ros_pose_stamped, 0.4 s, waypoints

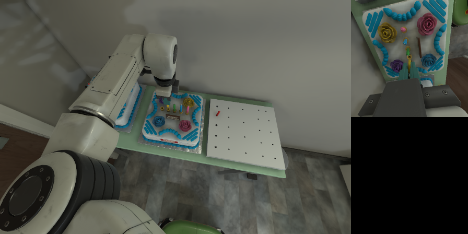R 786 290 137, 0 0 -100, -100 1 0, 8. Base. Head 10 64. Camera 503 206 580, 43 8 -90, 17 -99 0
pose: {position: {x: 0.7861, y: 0.2897, z: 0.1374}, orientation: {x: 0.705, y: -0.709, z: 0.000, w: 0.001}}
gripper: {position: 0.0082}
base: {forward: 0.0000, left: 0.0000, turn_left: 0.000}
head: {pan: 0.173, tilt: 1.116}

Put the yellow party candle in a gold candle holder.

pose: {position: {x: 0.7861, y: 0.2898, z: 0.1284}, orientation: {x: 0.705, y: -0.709, z: 0.000, w: 0.001}}
